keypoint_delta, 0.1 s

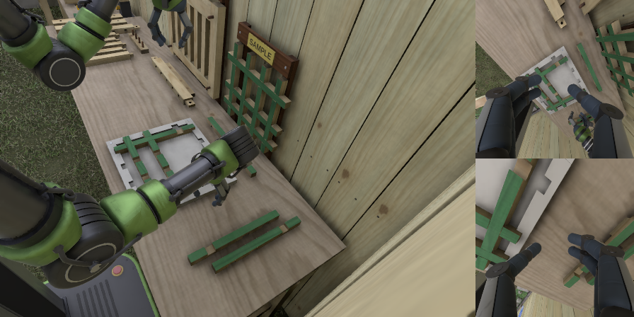R -14 648 452, 1 100 0, 95 -1 -31, 41, tips 0 -30 145, 12 28 146, -12 28 147. L -152 378 804, 0 100 0, 99 0 -10, 40, tips 0 29 145, 12 -28 147, -12 -28 147. Base. Camera 721, 8 73 68, 99 -11 0

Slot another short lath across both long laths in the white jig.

R569500462510500513488501487t500500499i500500500m500499499 L500500500501500500501500500t500501500i500500499m500500499 B500500500
